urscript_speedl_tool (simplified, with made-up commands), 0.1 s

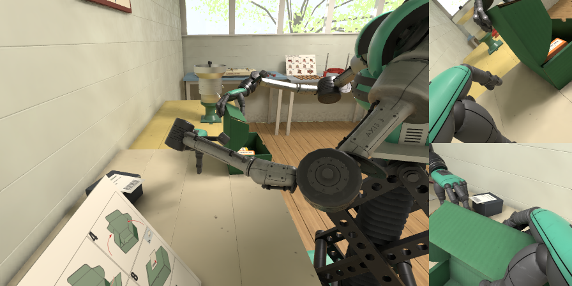R 64 281 927, -10 79 -61, -91 -32 -27, 69, tips 17 5 124, 21 89 125, 4 89 125, -12 84 122, -27 88 109. L -45 347 700, 6 92 38, -14 38 -91, 96, tips 16 10 124, 23 -102 126, 6 -104 125, -10 -40 66, -22 -39 60. Base. Camera 470, -1 40 92, 100 1 0

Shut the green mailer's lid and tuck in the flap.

right: speedl(in_tool([0.002, 0.003, 0.004, 0.00, 0.00, 0.00]), a=5)
right: rq_move(110)
right: set_thumb([0.000, 0.000, 0.000])
right: set_index([0.000, 0.000, 0.000])
right: set_middle([0.000, 0.000, 0.000])
right: set_ring([0.000, 0.000, 0.000])
right: set_little([0.000, 0.000, 0.000])
left: speedl(in_tool([0.011, 0.000, 0.005, 0.00, 0.00, 0.00]), a=5)
left: rq_move(1)
left: set_thumb([0.000, 0.000, 0.000])
left: set_index([0.000, 0.000, 0.000])
left: set_middle([0.000, 0.000, 0.000])
left: set_ring([0.000, 0.000, 0.000])
left: set_little([0.000, 0.000, 0.000])
set_base([0.000, 0.000, 0.00])
